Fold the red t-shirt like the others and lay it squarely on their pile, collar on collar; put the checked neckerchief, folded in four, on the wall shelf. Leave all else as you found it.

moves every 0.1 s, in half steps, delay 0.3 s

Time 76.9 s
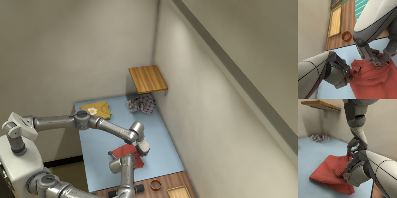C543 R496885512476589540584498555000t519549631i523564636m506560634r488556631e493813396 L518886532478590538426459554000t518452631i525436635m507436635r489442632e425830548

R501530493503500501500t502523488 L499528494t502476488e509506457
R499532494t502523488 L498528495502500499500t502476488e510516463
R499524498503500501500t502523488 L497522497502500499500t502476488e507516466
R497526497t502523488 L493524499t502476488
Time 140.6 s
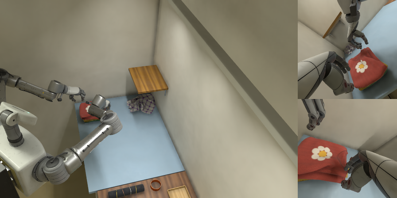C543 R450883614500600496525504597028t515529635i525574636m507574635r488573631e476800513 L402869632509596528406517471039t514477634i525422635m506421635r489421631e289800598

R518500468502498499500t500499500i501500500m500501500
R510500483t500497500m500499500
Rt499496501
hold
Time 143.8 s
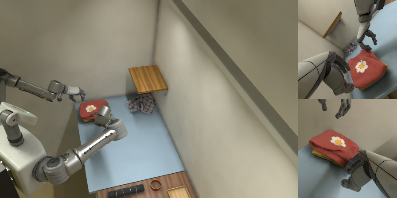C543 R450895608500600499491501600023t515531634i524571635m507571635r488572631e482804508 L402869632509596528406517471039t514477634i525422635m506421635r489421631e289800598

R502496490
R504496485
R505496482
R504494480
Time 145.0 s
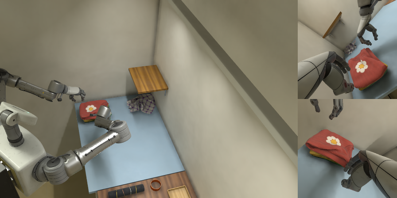C543 R454888602500600500506500600023t515531634i524571635m507571635r488572631e488802502 L402869632509596528406517471039t514477634i525422635m506421635r489421631e289800598

R517468490499512498500
R508480494
hold
hold
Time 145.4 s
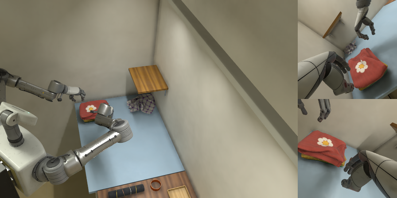C543 R458881600500600500516500599023t515531634i524571635m507571635r488572631e490797500 L402869632509596528406517471039t514477634i525422635m506421635r489421631e289800598

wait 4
R499498498
hold
hold
R499498494 L501498497
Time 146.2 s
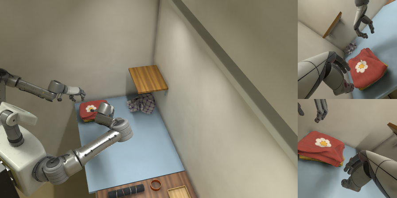C543 R459880600501600500517500599023t515531634i524571635m507571635r488572631e490795499 L402869632509596528406517471039t514477634i525422635m506421635r489421631e289800598

R502496484500502500500 L506498499498496501500
R504492474500504500500t500499500 L512500501496492502500m500501500
R505492467501504502500 L516500502496490500500
R505492463500504500500i500501500m500501500r500501500 L520500500496488500500
R507490457500506500500 L521502502494486501500
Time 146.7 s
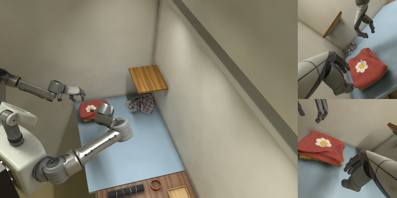C543 R459880599501600500518500598023t515531634i524571635m507571635r488572631e491795499 L402869632509596527406517470039t514477634i525422635m506421635r489421631e290800598

R506488454500506500500t500499500 L522502505494486501500
R506488449500508500500 L524500505493486499500
R506486449498508501500i500501500m500501500e517486470 L526500504493484499500
R507486447498506501500e517484468 L527502506491482500500
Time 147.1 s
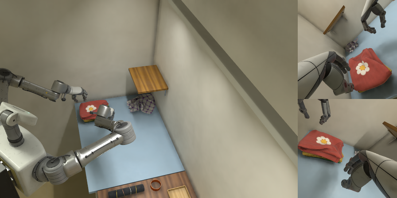C543 R460878590500600500522500598025t515530634i524571635m507572635r488572631e496794491 L407870634506597523410515460038t514477634i525422635m506422635r489421631e296801601

R506486445500506500500t500499500r500501500e518486466 L527504506491482500500
R508488444500508500500 L527504506492482501500
R508486444498508501500i500501500m500501500 L528502505494482501500
R508488444498508501500 L528502505493482499500
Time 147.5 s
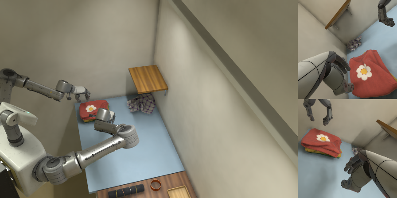C543 R461875580500600500527500596027t515529634i524572635m507572635r488572631e501791483 L412871635504598517416512448038t514477634i525422635m506422635r489421631e303803603

R506486445498508501500t500499500r500501500 L527502506491482500500t500499500i499501500m500501500r500501500
R507486447498508501500 L525502506491482500500t500496500
R508488448500508500500i500501500m500501500 L525502506494484501500t501492499i499503500m500502500
R507490451500506500500 L524502505494484501500t500499500i500499500m500501500
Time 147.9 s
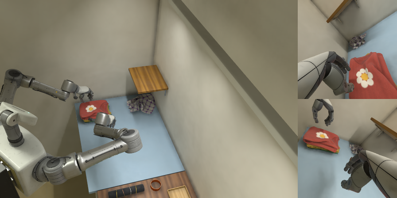C543 R463873570500600500532499595028t515528634i524573635m507573635r488573631e504790477 L417872637502599512422509438038t514477634i525422635m506422635r489421631e309805604

R505488452497506499500t500499500r500501500e508486470 L523502503494484501500t500502500i501500500
R505490456497506499500e507484473 L520500504494486501500
R504490461498506501500e505490476 L517502503496488500500
R504490465e505494476 L515502504496490500500t500501500
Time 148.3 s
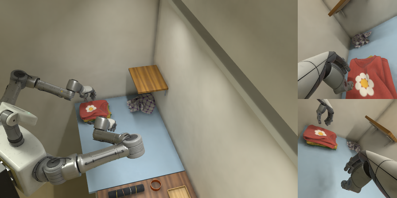C543 R465870558500600501538499593030t515528634i524574635m507574635r488574631e507788466 L423873638500600505432504427032t515472634i524423635m506424635r489422631e319806605

R502492471500504500500e504496480 L512502503496492500500
R501496482 L507498501497494499500
hold
hold
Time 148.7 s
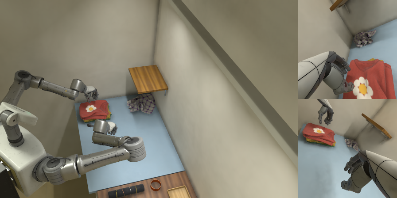C543 R466869551500600500541500591031t515527634i524574635m507574635r488575631e508786462 L427874639500600501438501422035t514475634i525423635m506424635r489422631e323807605

hold
hold
hold
L496500500
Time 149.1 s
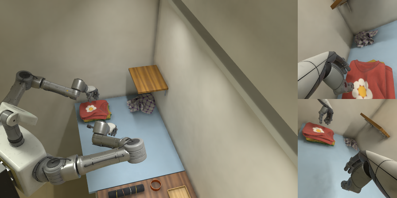C543 R466868549500600500542500591031t515527634i524574635m507574635r488575631e509786460 L428874639500600499440500420036t514475634i525423635m506424635r489422631e324807605

hold
hold
hold
B503501496
B510502482
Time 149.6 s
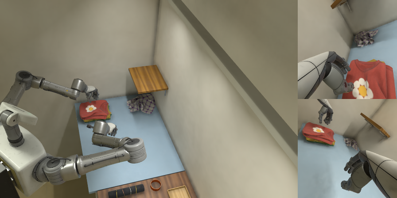C543 R466868549500600500542500591031t515527634i524574635m507574635r488575631e509786460 L427874640500600500440500420036t514475634i525423635m506424635r489422631e324807605

B519504464
B527505449
B531505443
L502498499 B530505445
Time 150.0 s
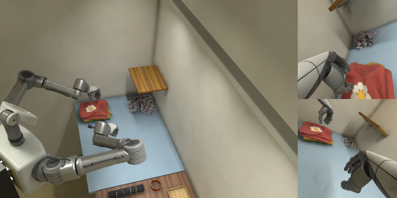C543 R472868546500600500547500588031t515527634i524574635m507574635r488575631e511786456 L438874639501600500436500424036t514475634i525423635m506424635r489422631e334807610

B525504455
B516503471
hold
hold
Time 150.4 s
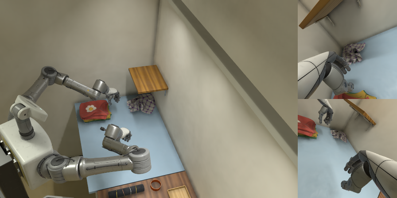C543 R491869539500600500559500581031t515527634i524574635m507574635r488575631e514786445 L471875636500600499425499434036t514475634i525423635m506424635r489422631e358807621

hold
hold
hold
hold
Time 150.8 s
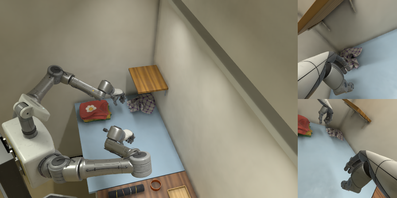C543 R494868536500600500562500579031t515527634i524574635m507574635r488575631e515786441 L477874634500600500423500436036t514475634i525423635m506424635r489422631e368807624

hold
L497496497
hold
hold
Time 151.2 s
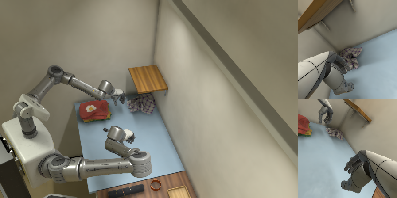C543 R494868537500600500562500579031t515527634i524574635m507574635r488575631e515786441 L477874635500600499423500436036t514475634i525423635m506424635r489422631e369807624

L502502505500496500500m500499500
L506506513500492500500t500501500i499499500
L506510519500488500500
L507510521500486500500t500502500m500499500r500499500
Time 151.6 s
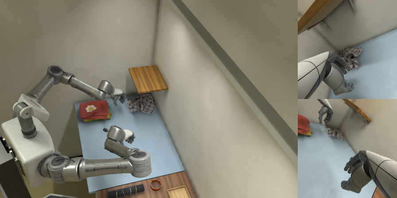C543 R494868537500600500562500579031t515527634i524574635m507574635r488575631e515786441 L477874635500600500423500436036t514475634i525423635m506424635r489422631e368807624

L510512522502486499500t500501500m500499500
L511514526502484499500t500501500i500499500m500498500r500498500
L510514528500482500500t500501500
L512514527500482500500i500498500
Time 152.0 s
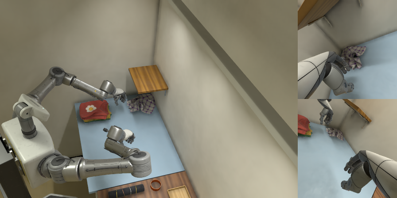C543 R494868537500600500562500579031t515527634i524574635m507574635r488575631e515786441 L479877640500600499430500428038t514477634i524422635m506422635r489422631e372810623

L512514527502484499500t500501500r500499500
L511514526502484499500t500502500m500499500r500499500
L509512525502484499500
L510510522502486499500i500499500m500499500r500499500
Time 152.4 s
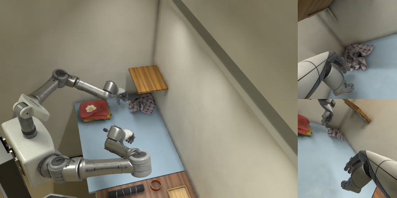C543 R494868537500600500562500579031t515527634i524574635m507574635r488575631e515786441 L482880645500600499439499421040t514477634i524421635m506421635r489420631e376812622

L508508518503488501500
L507506515503490501500
L501502508500494500500
L498500501
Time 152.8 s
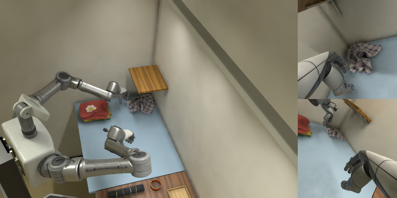C543 R494868537500600500562500579031t515527634i524574635m507574635r488575631e515786441 L484883651500600499448500415043t514479634i524420635m506420635r489419631e381815620

hold
L497498499502500499500
hold
hold
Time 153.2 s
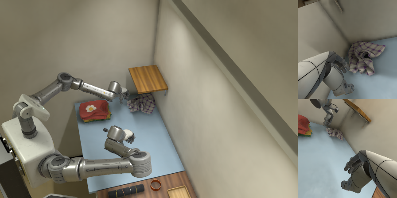C543 R494868537500600500562500579031t515527634i524574635m507574635r488575631e515786441 L485884652500600499451499413043t514479634i524419635m506420635r489419631e384817618

hold
hold
L509500491500506500500e515498493
L521502484502512499500
L529504481501516497500
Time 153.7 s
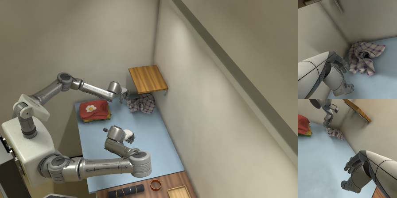C543 R494868537500600500562500579031t515527634i524574635m507574635r488575631e515786441 L485884653500600500451500413043t514479634i524419635m506420635r489419631e384817618

L532508479501518497500i500501500
L534512478503520497500
L532514479503522497500
L530516478503524497500
